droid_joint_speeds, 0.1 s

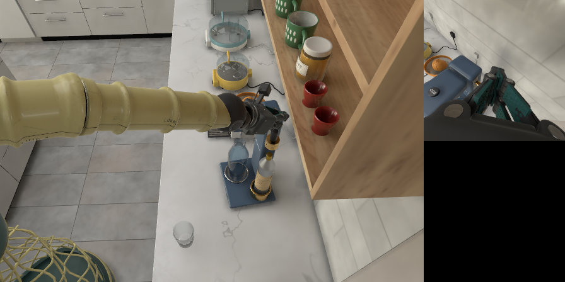R joints 153 20 -14 92 -7 -5 -6, 907 -571 447, 77 -19 -61, -25 -97 0, 0. Torso joints 746. Camera 385 -812 1082, 43 42 -80, 68 -73 -1

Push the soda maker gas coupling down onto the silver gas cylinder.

[-0.03, 0.03, 0.00, 0.03, -0.01, 0.06, -0.01, 1.00, -0.001]
